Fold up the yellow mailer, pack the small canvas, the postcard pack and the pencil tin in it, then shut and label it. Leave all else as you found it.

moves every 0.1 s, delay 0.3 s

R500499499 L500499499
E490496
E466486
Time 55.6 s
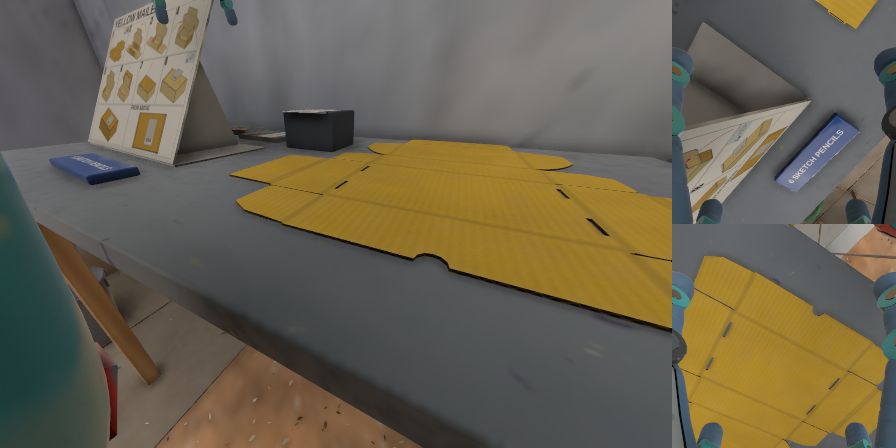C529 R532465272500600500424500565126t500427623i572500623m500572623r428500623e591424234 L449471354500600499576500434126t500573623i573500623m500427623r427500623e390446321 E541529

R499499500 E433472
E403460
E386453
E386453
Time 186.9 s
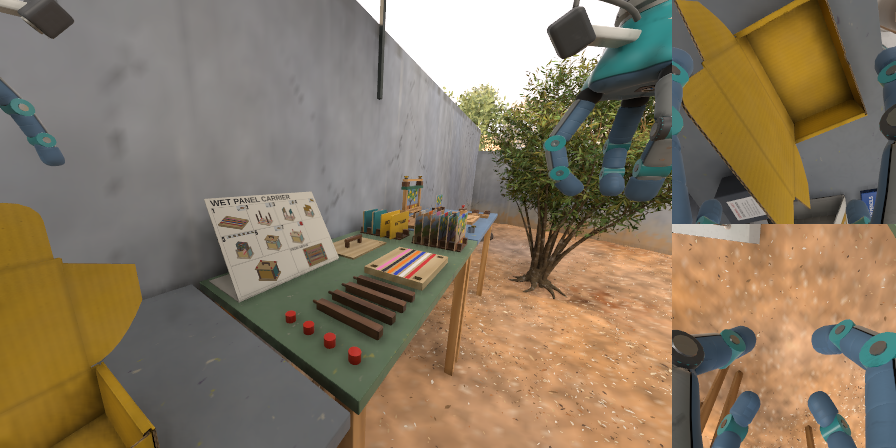C512 R565500302499600501561499579050t500468623i531500623m500532623r468500623e628466273 L424493293500600501598500479126t500573623i573500623m500427623r427500623e365453254 E500512

B503455448
B502453451
B501451456
B501448461
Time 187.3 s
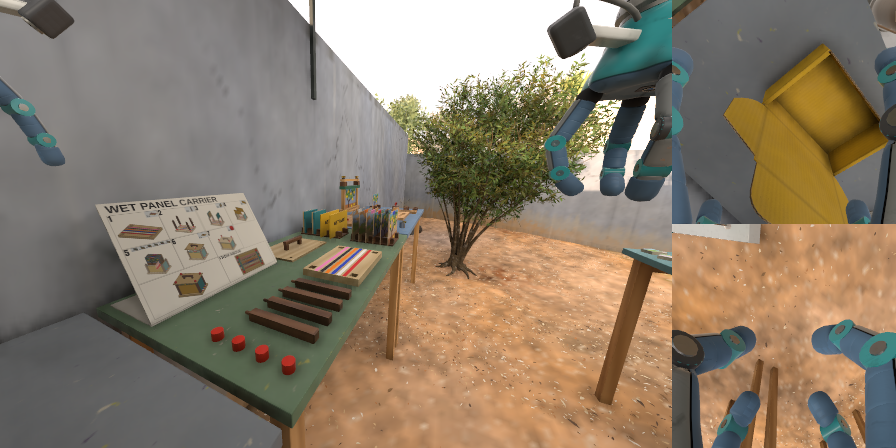C512 R565500302499600501561499579050t500468623i531500623m500532623r468500623e628466273 L424493293500600501598500479126t500573623i573500623m500427623r427500623e365453254 E500512

B501446466
L501499500 B500445470
B499443476
B499441482
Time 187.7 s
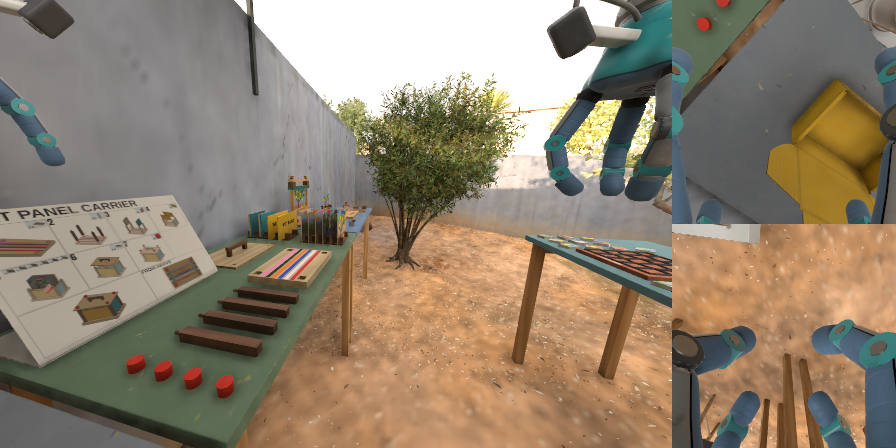C512 R565500302499600501561499579050t500468623i531500623m500532623r468500623e629466271 L424493293500600501598500479126t500573623i573500623m500427623r427500623e366453257 E500512

L499499499 B498439488
R500499501 B497438494
B497437495
B496437493
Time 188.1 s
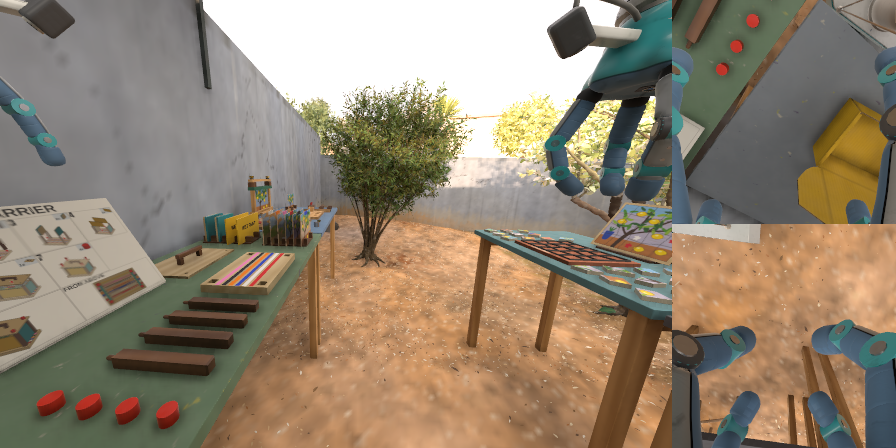C512 R565500302499600501561499579050t500468623i531500623m500532623r468500623e628466273 L424493293500600501598500479126t500573623i573500623m500427623r427500623e365453254 E500512

B496436502
B494436502
B487437494
B477439478
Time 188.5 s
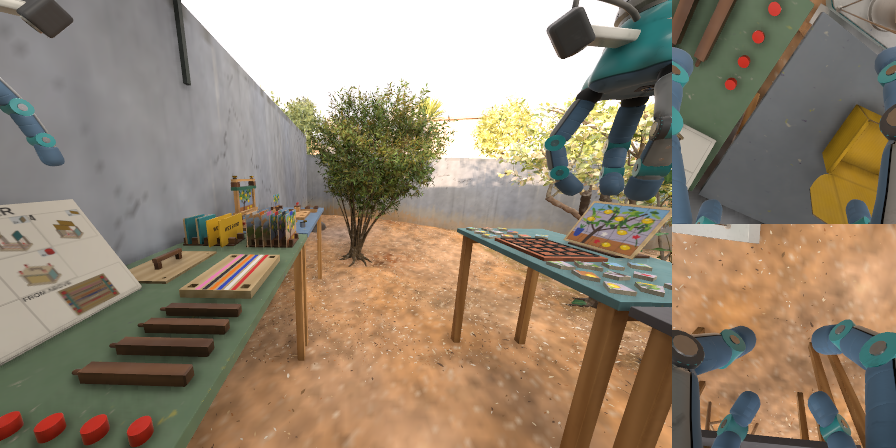C512 R565500302499600501561499579050t500468623i531500623m500532623r468500623e628466273 L424493293500600501598500479126t500573623i573500623m500427623r427500623e365453253 E500512

L502497496 B469440473
R501498497 B461441471
B452442469
B445443467
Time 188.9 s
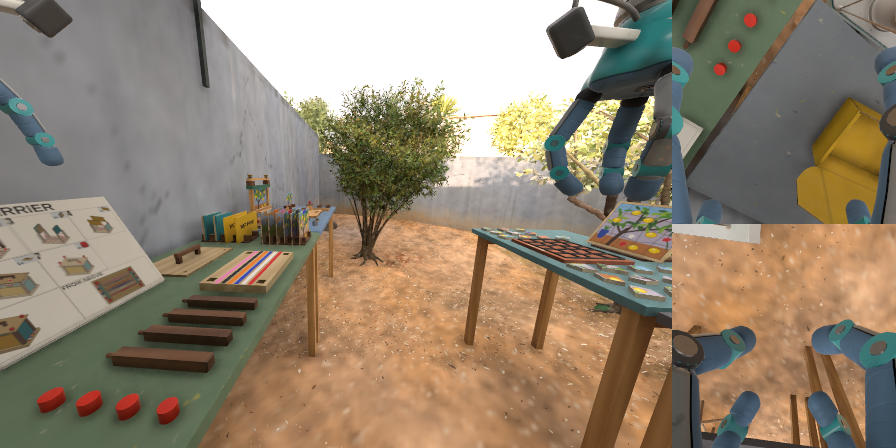C512 R565500302499600501561500579050t500468623i531500623m500532623r468500623e628466272 L424494293500600500598500479126t500573623i573500623m500427623r427500623e365452253 E500512

B439445466
B434446466
B431447465
B429448465
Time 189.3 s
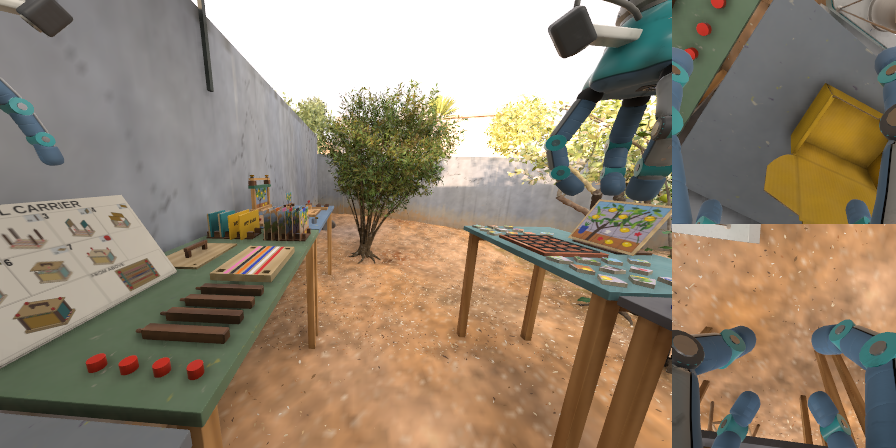C512 R565500302499600501561500579050t500468623i531500623m500532623r468500623e628466272 L424494293500600500598500479126t500573623i573500623m500427623r427500623e365452253 E500512

B429449464
B431451464
B434452465
B439452465
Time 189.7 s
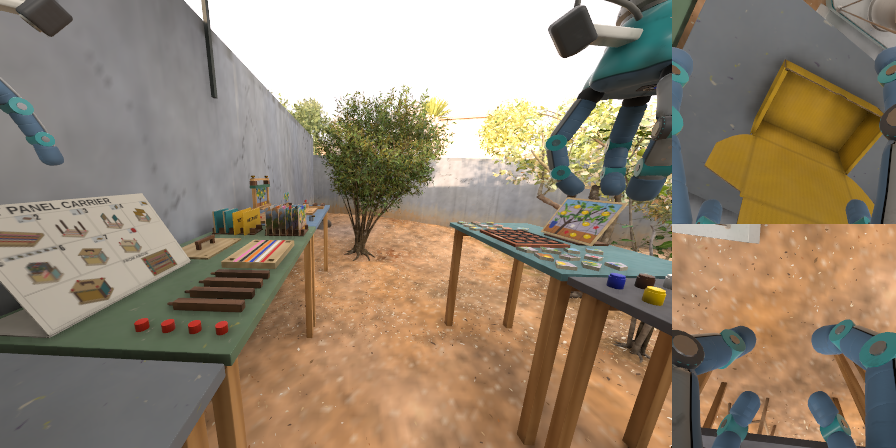C512 R565500302499600501561499579050t500468623i531500623m500532623r468500623e628466272 L424493293500600501598500479126t500573623i573500623m500427623r427500623e365452253 E500512

B445453466
B452454466
B461454467
B470454468
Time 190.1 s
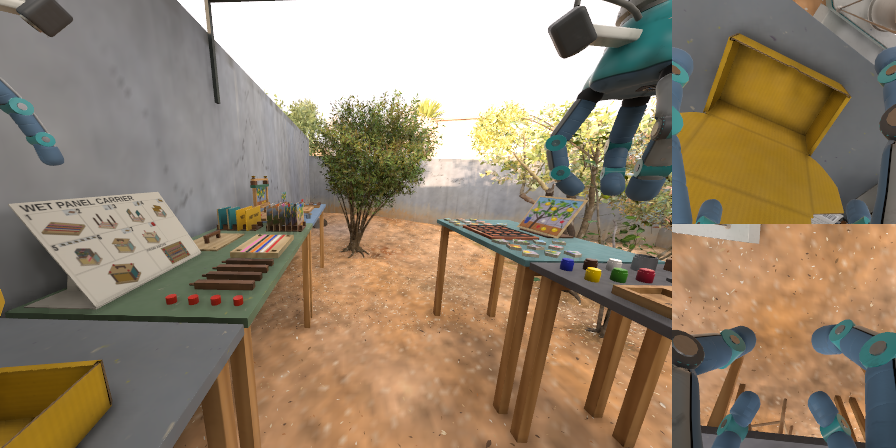C512 R565500302499600501561499579050t500468623i531500623m500532623r468500623e628466270 L424493293500600501598500479126t500573623i573500623m500427623r427500623e365453251 E500512

B480454469
B490454470
B497454476
B500454495
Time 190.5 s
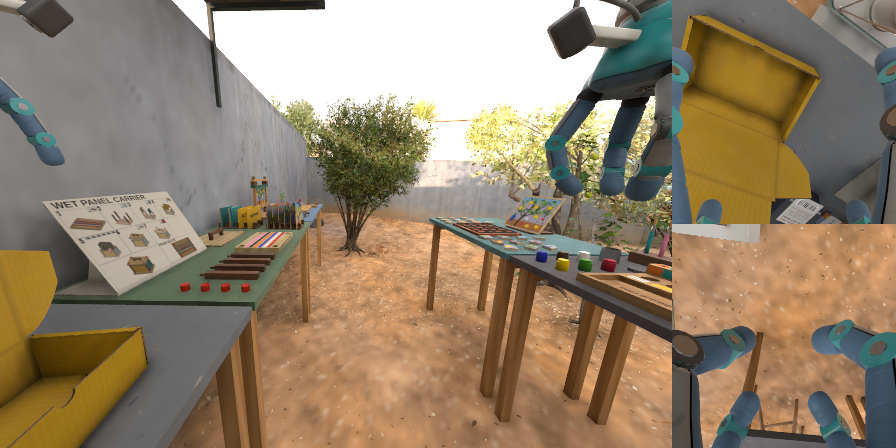C512 R565500302499600502561499579050t500468623i531500623m500532623r468500623e628466273 L424493293500600501598500479126t500573623i573500623m500427623r427500623e365453254 E500512

R500499501 L500499500 B501454526
R496498499 L496499497 B501454548
R496497497500499499500 B500456550
R501499500 B500458550
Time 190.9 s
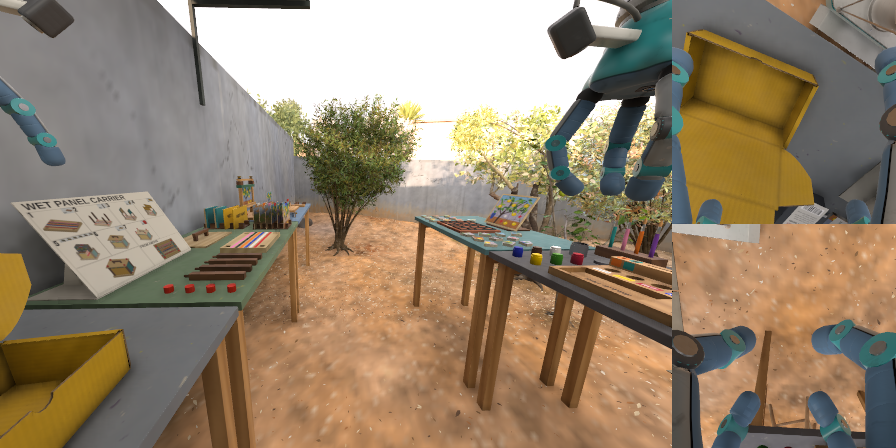C512 R565500302499600501561500579050t500468623i531500623m500532623r468500623e627466275 L424493293500600500598500479126t500573623i573500623m500427623r427500623e364453250 E500512

R502500502 B501460561
L499499500 B501460575
B500462582
R498499499 B499466575
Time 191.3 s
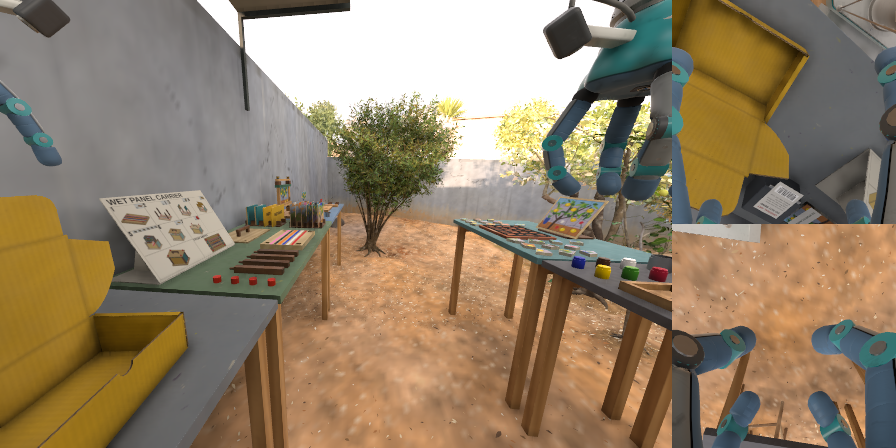C512 R564500302500600501561499580050t500468623i531500623m500532623r468500623e626466277 L424493293500600501598500479126t500573623i573500623m500427623r427500623e364453250 E500512

B498469569
B497470570
B497473563
B497476546
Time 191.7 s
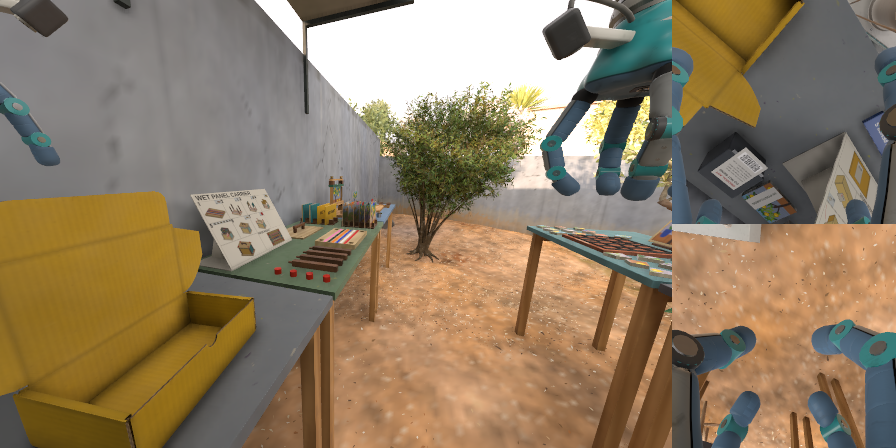C512 R564500302500600501561499580050t500468623i531500623m500532623r468500623e628466274 L424493292500600501598500479126t500573623i573500623m500427623r427500623e365453253 E500512

B497478538
R501499500 L501499501 B498479531
B498481519
hold
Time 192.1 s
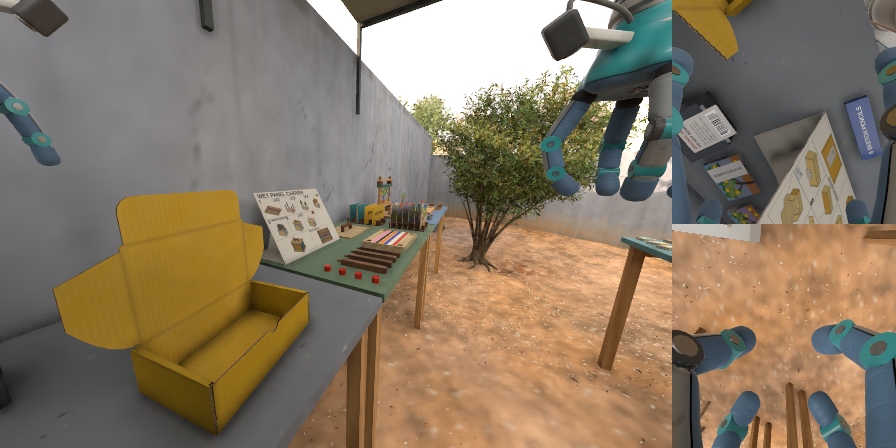C512 R564500302500600501561499580050t500468623i531500623m500532623r468500623e627466275 L424493292500600501598500479126t500573623i573500623m500427623r427500623e364453251 E500512

hold
L500498499
hold
hold
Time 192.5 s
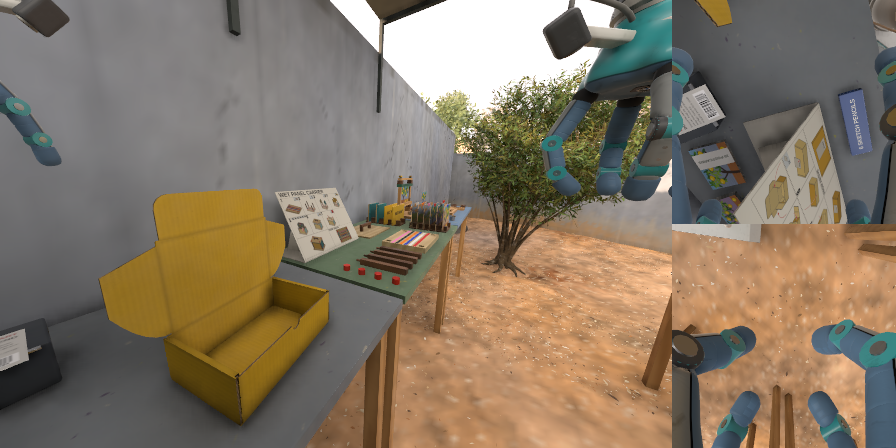C512 R564500302500600501561499580050t500468623i531500623m500532623r468500623e628466273 L424494293500600501598500479126t500573623i573500623m500427623r427500623e365453253 E500512

R501499499
hold
hold
hold
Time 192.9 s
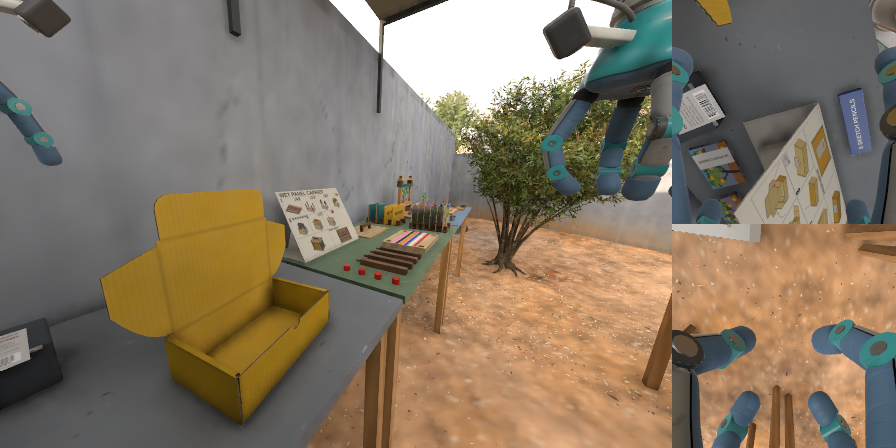C512 R564500302500600501561499580050t500468623i531500623m500532623r468500623e628466273 L424493293500600501598500479126t500573623i573500623m500427623r427500623e365453253 E500512

Li501500500r499500500 B500500500
Lt500507497i508500497m500493497r493500497
Lt500519489i519500489m500481489r481500489
Lt500527481i526500481m500473481r473500481
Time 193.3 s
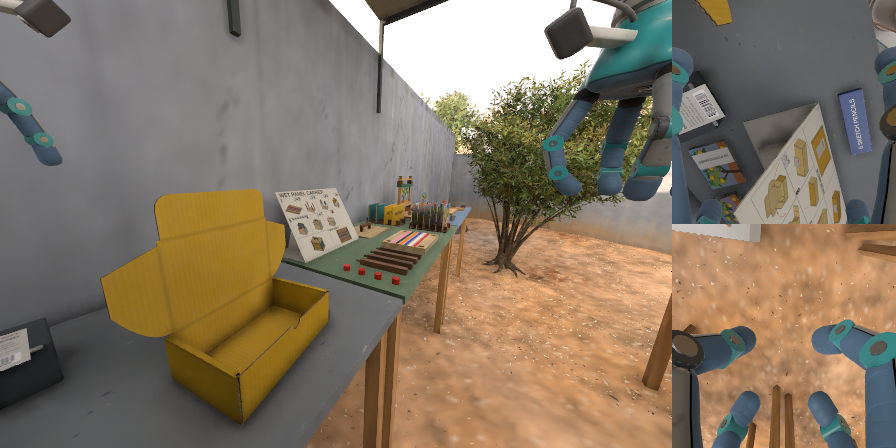C512 R564500302500600501561499580050t500468623i531500623m500532623r468500623e628466273 L424493293500600501598500479126t500573623i573500623m500427623r427500623e365453253 E500512

Lt500524479i524500479m500475479r475500479
hold
hold
hold
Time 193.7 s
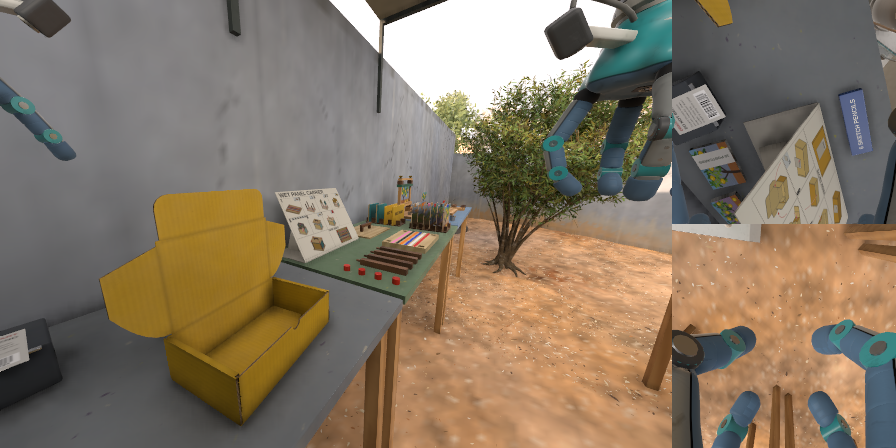C512 R564500302500600501561499580050t500468623i531500623m500532623r468500623e628466273 L424493293500600501598500479126t500591613i589500614m500411614r410500614e365453253 E500512

hold
L488500497500499500500t500496504i498500502m500503503r505500505
L473501494500498500500t500489510i492500507m500510508r511500510
L459502491500497500500t500490508i492500506m500509507r510500508
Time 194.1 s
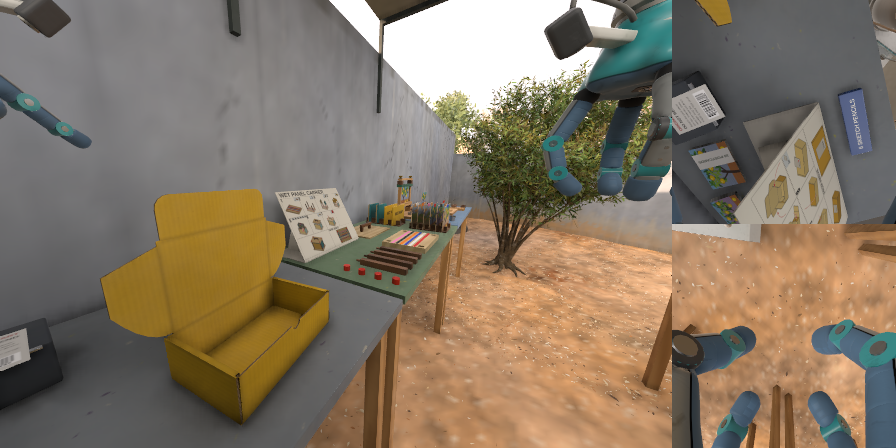C512 R564500302500600501561499580050t500468623i531500623m500532623r468500623e628466273 L424493293500600501598500479126t500605599i602500603m500398602r397500601e365453253 E500512

L449502489500496500500i496500503m500505503r504500503
L443503488500496500500t500503495i500500499m500500498r499500498
L442503487499496500500t500502496i502500497r497500496
L441504487499496501500t500504496i512500488m500487488r487500488
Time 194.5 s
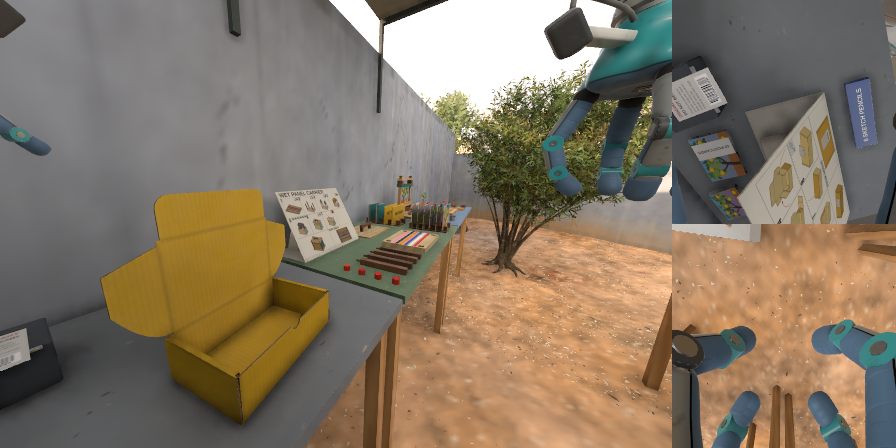C512 R564500302500600501561499580050t500468623i531500623m500532623r468500623e628466273 L413494291500600501598500482126t500591613i594500611m500407611r407500612e361453243 E500512

L441506488500496501500t500499500i505500495m500495495r495500495
L442508488500496500500t500496503i507500494m500494494r494500494
L442509487500496500500t500498502i499500500m500504502r504500502e503499474
L442511487500496501500t500497503i498500500m500501500r501500500e503499480
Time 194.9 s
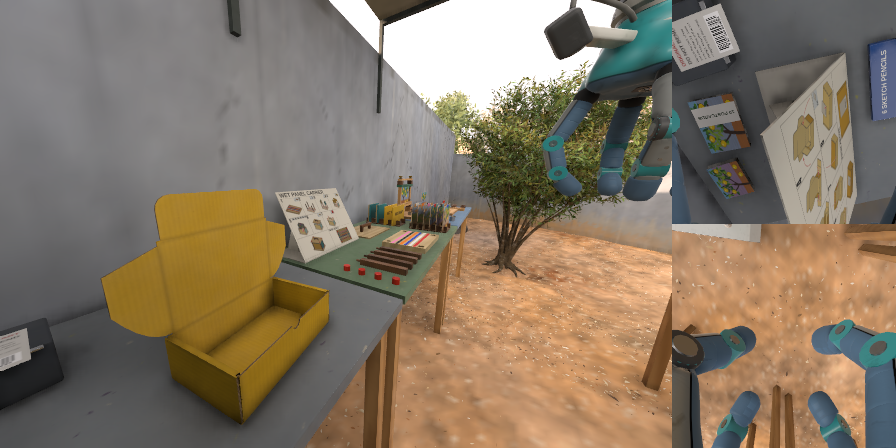C512 R564500302500600501561499580050t500468623i531500623m500532623r468500623e628466273 L388496285500600500599500488126t500593609i592500612m500408612r408500612e358451220 E500512

L443512487500495501500i497500501m500500499r500500499e503498486
L444513486499495500500i501500498m500498497r498500497
L444514487500496500500i503500496m500497496r497500496
L443515487500496501500i504500496m500494495r495500495
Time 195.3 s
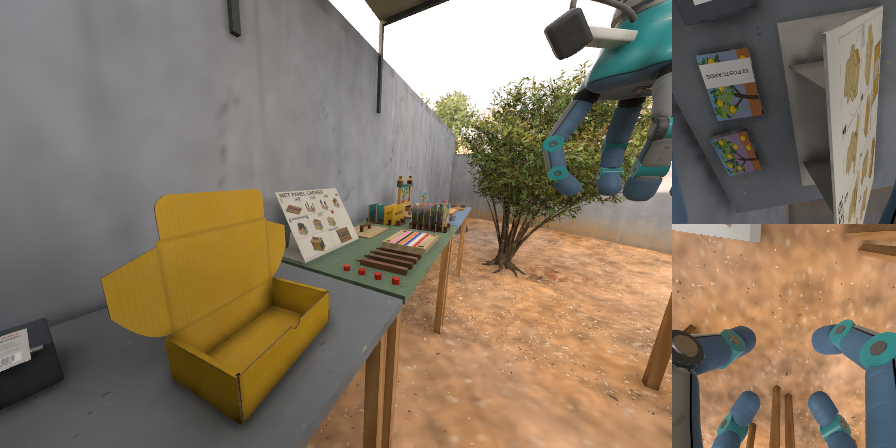C512 R564500302500600501561499580050t500468623i531500623m500532623r468500623e628466273 L362501280500600500600500495126t500591611i593500612m500409613r409500613e360449208 E500512

L443515487500496501500m500485486r485500486
L445517487500496500500i506500494
L448522487500496500500t500496502i510500491m500495495r493500493
L453531487500495501500t500499500i512500489m500502502r501500501
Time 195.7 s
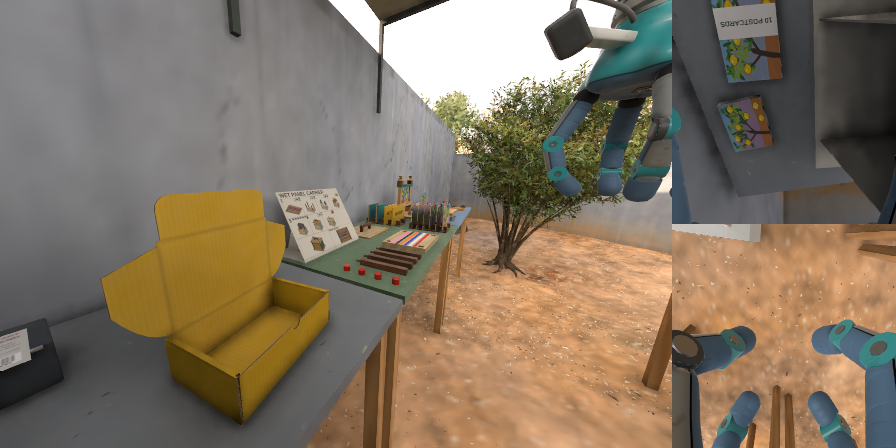C512 R564500302500600501561499580050t500468623i531500623m500532623r468500623e628466273 L336508274500600500600500502126t500589613i590500614m500409613r410500614e360449206 E500512

L460540487500495501500t500500499i501500498m500510508r509500507
L469547488500496500500t500502499i495500503m500508506r507500506
L477552490500496500500i491500506m500505503r505500503
L483553491500495501500i497500502m500499498r500500499
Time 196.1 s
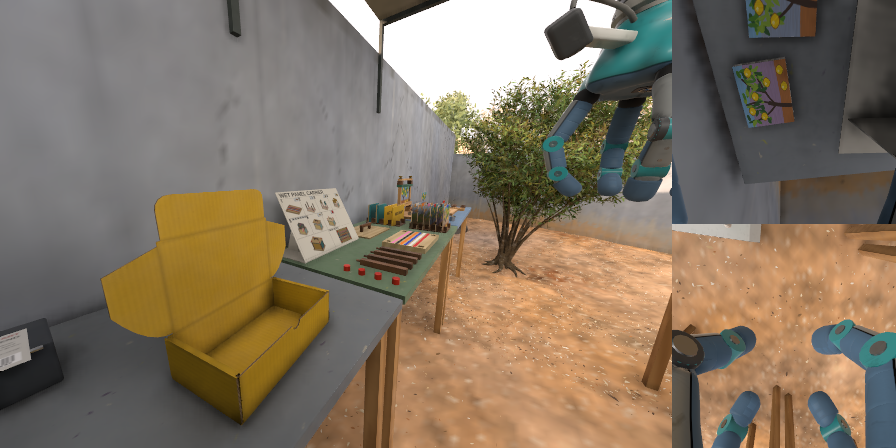C512 R564500302500600501561499580050t500468623i531500623m500532623r468500623e628466273 L313518268500600500600500509126t500587614i596500608m500400605r400500605e358452213 E500512

L487553492500496501500i497500501m500497496r497500496
L492549494501496500500t500498501i499500500m500487488r487500488
L496545497501497500500t500494503i494500504m500492493r492500493
L499536498500497500500t500500499i499500500m500494494r494500494e500522515
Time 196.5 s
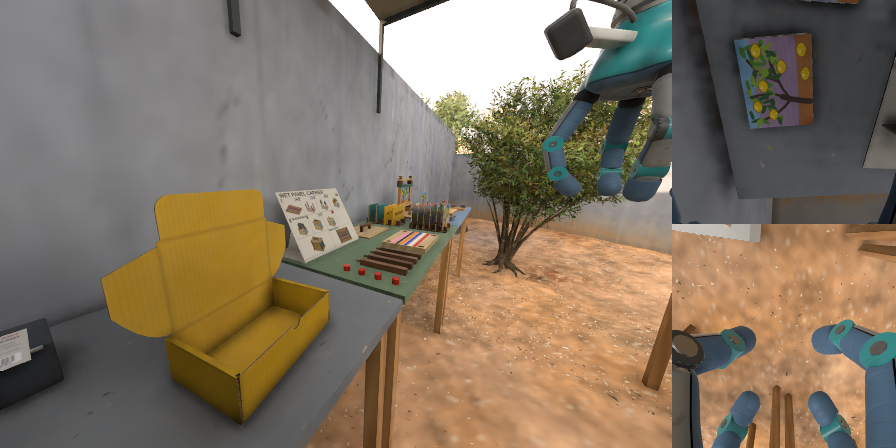C512 R564500302500600501561499580050t500468623i531500623m500532623r468500623e628466273 L302541264500600500599500516126t500589613i591500612m500410614r410500614e355460224 E500512

L501526499t500502499i501500500m500506504r507500504e500517513
L501513500t500503499i501500500m500504503r504500503
Lt500497503i494500504m500501501r500500501
Lt500501500i500500499m500501501r502500501
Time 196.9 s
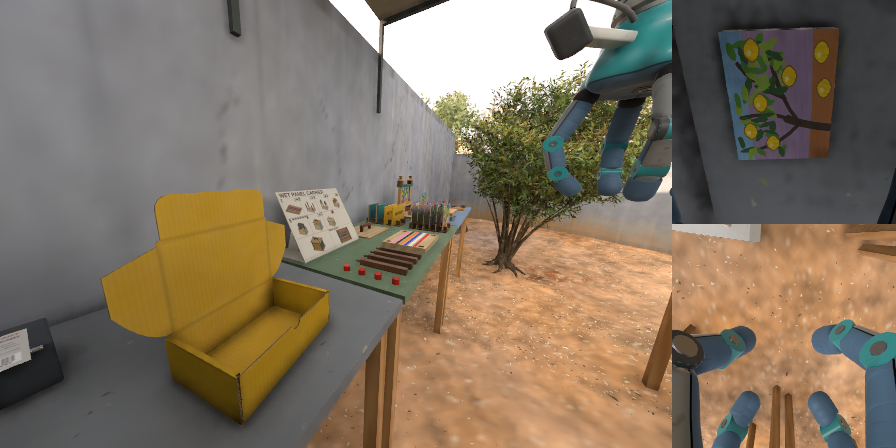C512 R564500302500600501561499580050t500468623i531500623m500532623r468500623e628466273 L299561262500600500598500521126t500586614i587500614m500403607r403500607e354472232 E500512

Lm500503501r503500501
Lt500502498i504500497m500502501r502500500
Li502500499m500503501r503500501
L500498500m500502501
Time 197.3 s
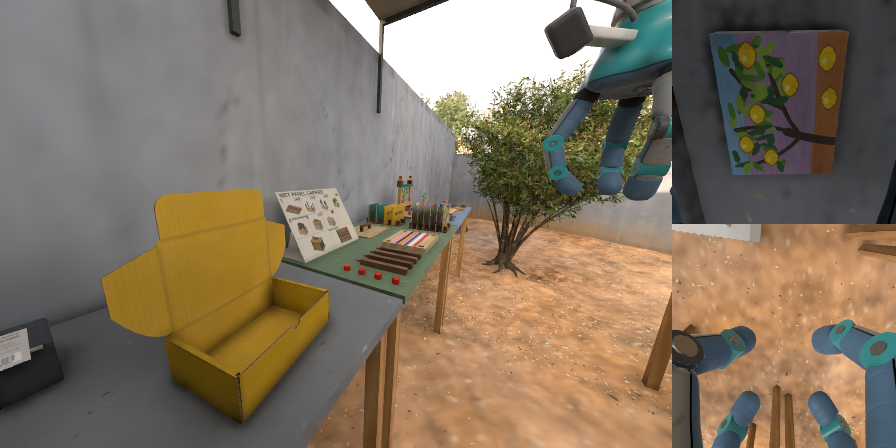C512 R564500302500600501561499580050t500468623i531500623m500532623r468500623e628466273 L299565262500600500598500521126t500588614i586500614m500406610r407500611e354474233 E500512

L500498501r501500501
hold
hold
hold
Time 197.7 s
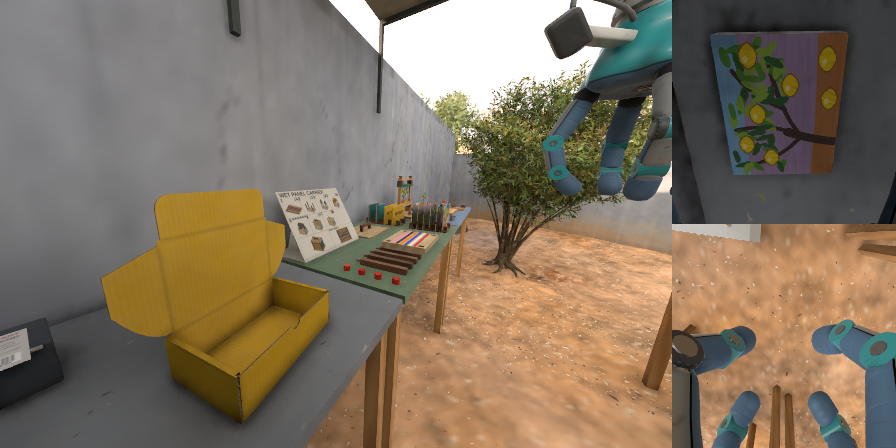C512 R564500302500600501561499580050t500468623i531500623m500532623r468500623e628466273 L299564262500600500598500521126t500589613i589500613m500410612r411500612e354474233 E500512

L500508499
L500516499500499500500t500496503i496500503m500504503r504500503
L500520500t500497501i496500502r504500502
L499520500t500494503i491500505m500509505r509500505
L499518499t500500501i498500501m500502501r502500501
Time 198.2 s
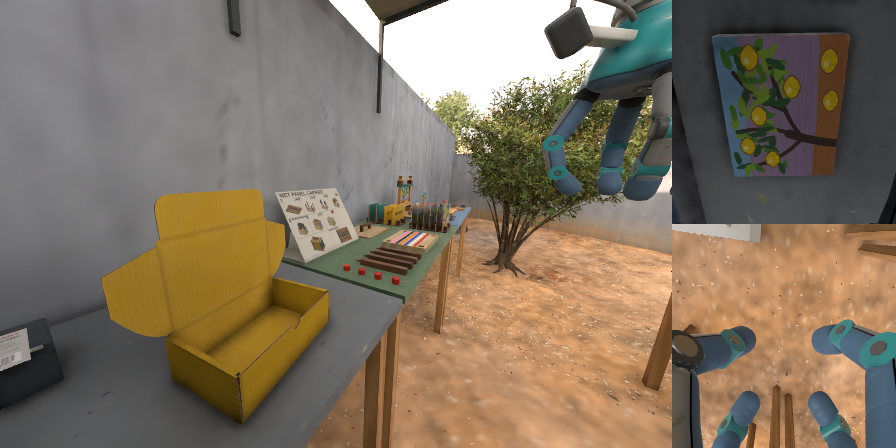C512 R564500302500600501561499580050t500468623i531500623m500532623r468500623e628466273 L299566263500600500598500521126t500589613i589500613m500410612r411500612e354475234 E500512

L500514499t500497502i495500503m500506503r506500503
L500507500t500500501i500500501m500501501r500500501
Lt500491506i492500506m500509506r508500506
Lt500489507i491500506m500509506r508500506
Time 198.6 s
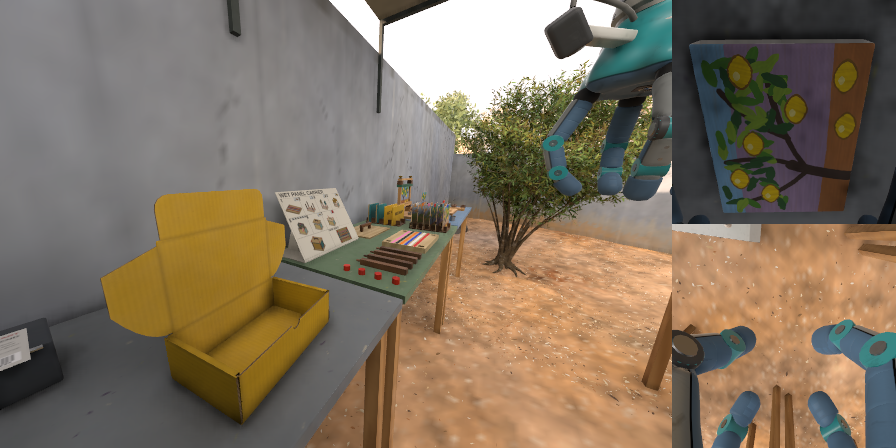C512 R564500302500600501561499580050t500468623i531500623m500532623r468500623e628466273 L299575263500600500598500522126t500584615i583500616m500417616r417500616e355483237 E500512

Lt500488505i488500505m500510505r512500505
L500499499t500490503i487500503m500511503r513500503
Lt500493501i489500501m500511501r512500501
Lt500504499i494500503m500506503r505500503
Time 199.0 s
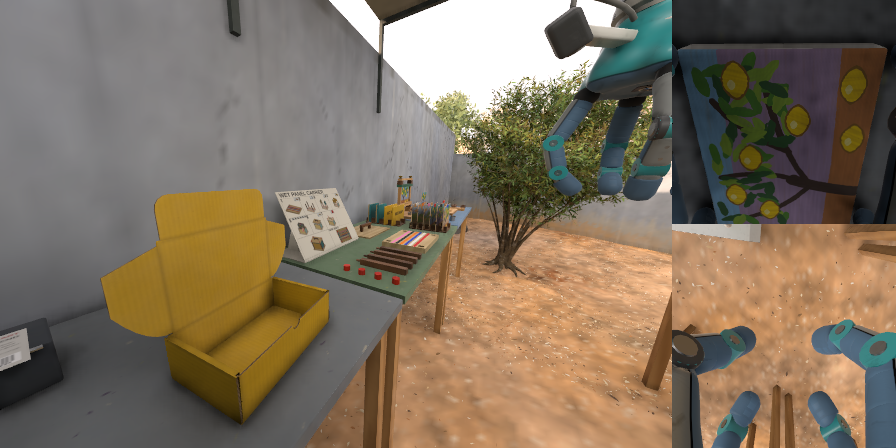C512 R564500302500600501561499580050t500468623i531500623m500532623r468500623e628466273 L299577263500600500598500522126t500578621i578500621m500423620r422500620e355485237 E500512

Lt500499501i488500505m500513505r511500505
Lt500493503i481500506m500520506r519500506
Lt500490503r520500505
hold
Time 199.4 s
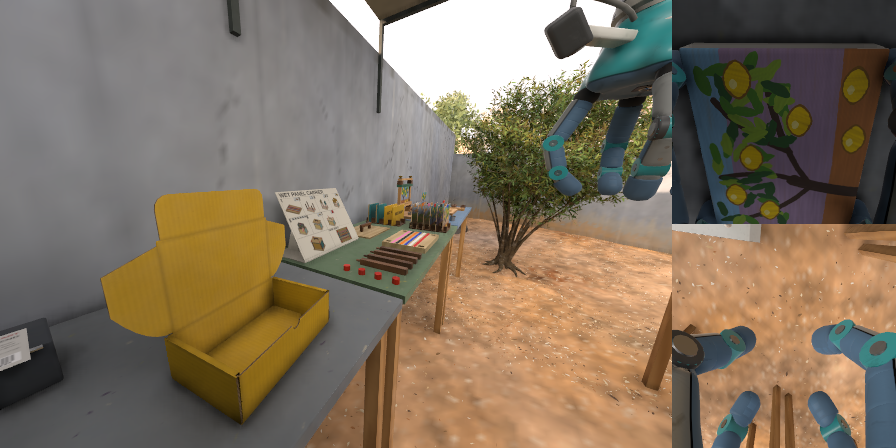C512 R564500302500600501561499580050t500468623i531500623m500532623r468500623e628466273 L299577263500600500598500522126t500573622i571500622m500428622r428500622e355485237 E500512

Li483501504r520501505
Li483501504r519501505
Li483501504r519501505
Li483501504r519501505
L501498499i483501504r519501505
L501488500i483502504r519502505
L500474500i483502504r519502505
L499460500t500491503i483502504r519502504
L500451500i483502504m499519504r519502504
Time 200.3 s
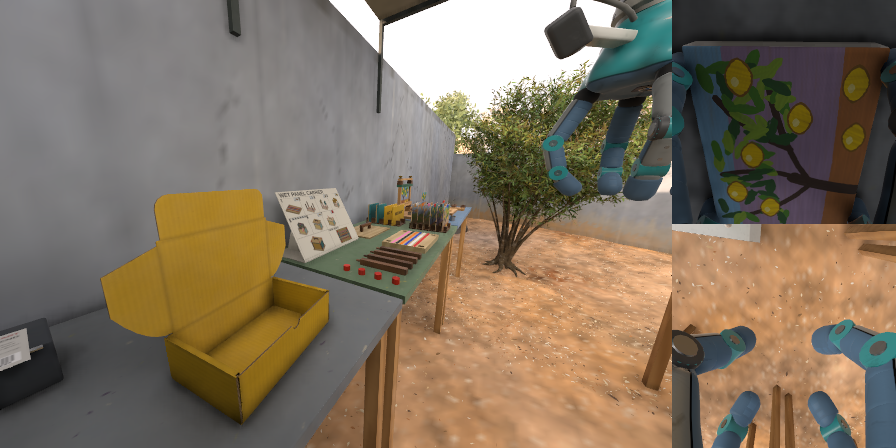C512 R564500302500600501561499580050t500468623i531500623m500532623r468500623e628466273 L299577263500600500598500522126t500572622i569500624m500430623r430500624e355485237 E500512

L502445501i484502504m499519504r519502504
L504442502i484503504m499518505r519503505
L508441504i484503504m499518505r519503505
L513442506500499500500i484503504m499518505r519503505
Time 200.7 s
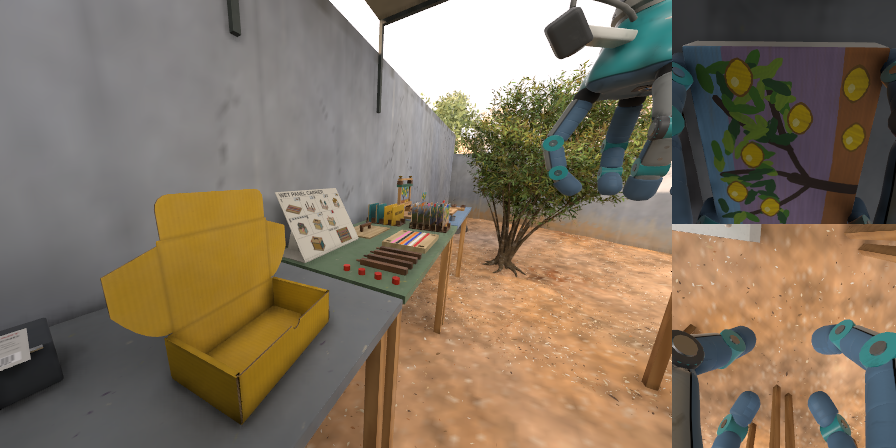C512 R564500302500600501561499580050t500468623i531500623m500532623r468500623e628466273 L299561263500600500598500522126t500572623i569500624m500430623r430500624e354472232 E500512

L518444508i484503504m499518504r519503504
L523446509500499500500i484503504m499518504r519503504
L530451510t500490503i484503504m499518504r519503504
L538458511500499500500i484504504m499518504r519504504
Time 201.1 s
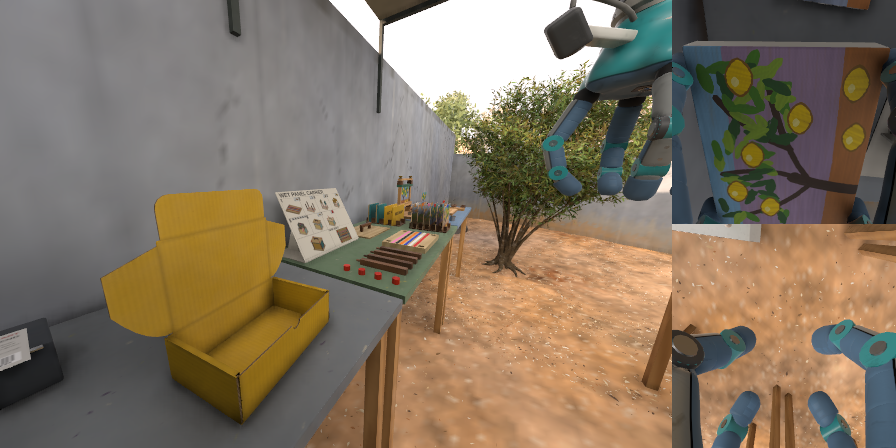C512 R564500302500600501561499580050t500468623i531500623m500532623r468500623e628466273 L304533265500600500597500523126t500572623i569500624m500430624r430500624e356456219 E500512

L545467512i484504503m499518504r519504504e504495480
L550475512500499500500i484504503m499518504r519504504e503497484
L553481512i484504503m499517504r519504504
L551485511i485504504m498517504r519504505
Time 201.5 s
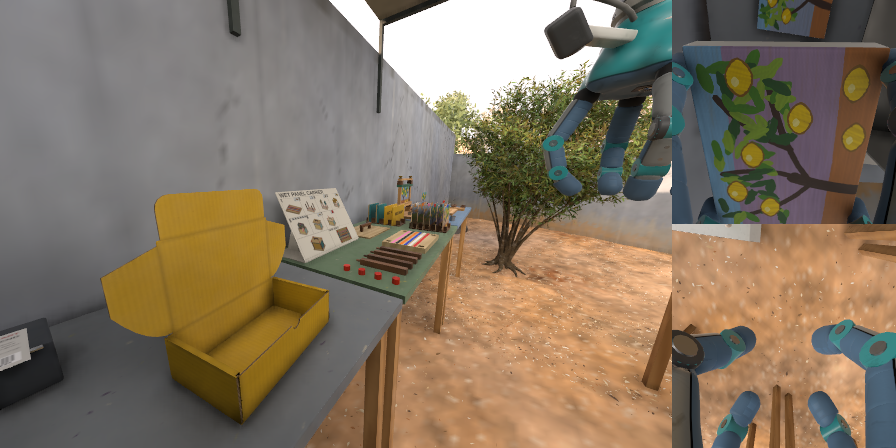C512 R564500302500600501561499580050t500468623i531500623m500532623r468500623e628466273 L319514270500600500597500524126t500572623i569500624m500430624r430500623e359451209 E500512

L532490507t500489503i485504504m498517504r519504505
L510496502i485504504m498517504r519504505
Li485504504m498517504r519504504
Li485504504m498517504r519504504
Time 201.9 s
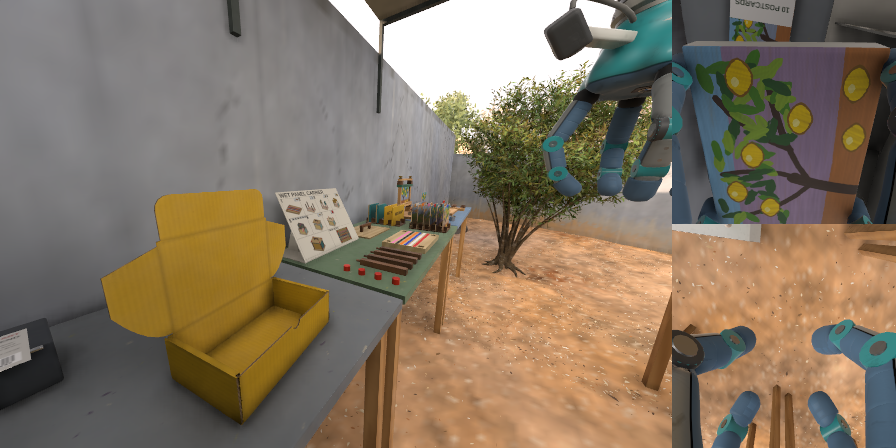C512 R564500302500600501561499580050t500468623i531500623m500532623r468500623e628466273 L339507275499600500597501524126t500572623i569500624m500430623r430500623e360450206 E500512

Li485504504m498517504r519504504
Li485504503m498517504r519504504
L513495502500499500500i485505503m498516504r519505504
L536489507i485505503m498516504r519505504
